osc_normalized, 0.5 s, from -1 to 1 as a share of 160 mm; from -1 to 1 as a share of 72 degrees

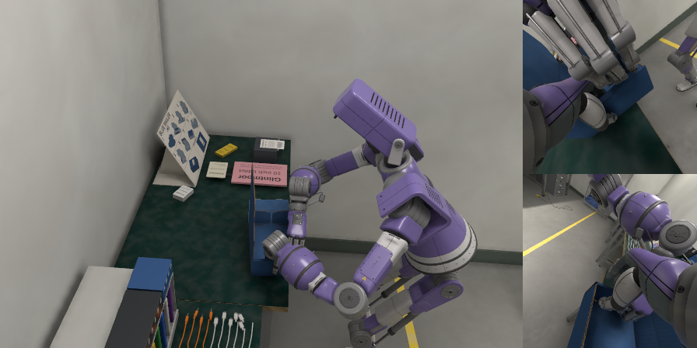R 382 103 886, 1 11 -99, 5 99 11, 41, tips 15 19 124, 21 75 125, 4 75 125, -12 75 122. L 458 131 809, 5 10 -99, -1 100 10, 3, tips 17 -39 122, 21 -58 125, 4 -57 123, -13 -55 121. Base. Camera 479 1323 2065, 3 -82 -58, -100 -6 4

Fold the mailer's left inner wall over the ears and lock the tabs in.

[0.016, -0.082, -0.082, -0.001, -0.002, 0.081, 0.14, 0.000, 0.000, 0.000, 0.000, 0.000, 0.000, 0.000, 0.000, 0.000, 0.000, 0.000, 0.000, 0.010, -0.034, -0.069, -0.027, 0.002, 0.076, 1.00, 0.003, 0.064, 0.043, 0.004, -0.068, 0.046, -0.003, -0.047, 0.028, 0.004, -0.012, 0.007, -0.001, 0.002, 0.001]
